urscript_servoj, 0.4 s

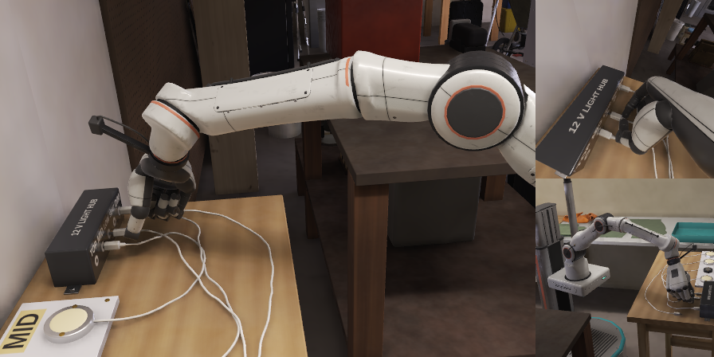R joints 6 46 55 -37 59 70, 896 -126 23, 34 28 -90, 30 -94 -18, 0, tips 25 52 155, 26 77 157, 9 64 89, -14 61 80, -31 60 72. Torso joints 392. Camera 429 604 503, 24 -87 -42, -97 -24 -6
servoj([0.1131, 0.8114, 0.9572, -0.6517, 1.0265, 1.2158])
rq_move(255)
set_thumb([0.025, 0.052, 0.155])
set_index([0.026, 0.077, 0.157])
set_middle([0.009, 0.064, 0.089])
set_ring([-0.014, 0.061, 0.080])
set_little([-0.031, 0.060, 0.072])
set_torso([0.392])

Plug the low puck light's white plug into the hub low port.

servoj([0.1038, 0.8590, 0.8751, -0.6590, 1.0664, 1.1996])
set_thumb([0.026, 0.060, 0.151])
set_index([0.027, 0.070, 0.153])
set_little([-0.031, 0.059, 0.072])
